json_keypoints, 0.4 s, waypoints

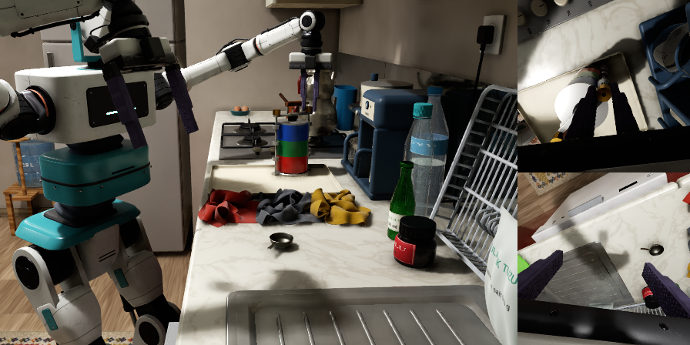R 508 -241 270, 38 0 -93, 0 100 0, 128. L 448 501 211, 0 -1 -100, 94 35 0, 22. Base. Camera 1061 -867 446, -48 83 -29, 86 50 0
{"right": {"points": [463.0, -240.9, 380.9, 508.4, -314.8, 269.7, 507.8, -166.8, 269.6]}, "left": {"points": [448.2, 502.2, 330.9, 468.2, 508.8, 210.9, 428.7, 493.8, 210.9]}, "base": [0.0, 0.0, 0.000]}

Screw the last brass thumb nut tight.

{"right": {"points": [462.9, -240.5, 381.0, 508.2, -314.5, 269.9, 507.7, -166.5, 269.7]}, "left": {"points": [447.6, 502.8, 330.9, 457.5, 506.0, 211.0, 438.6, 499.6, 210.9]}, "base": [-0.1, 0.0, 0.000]}
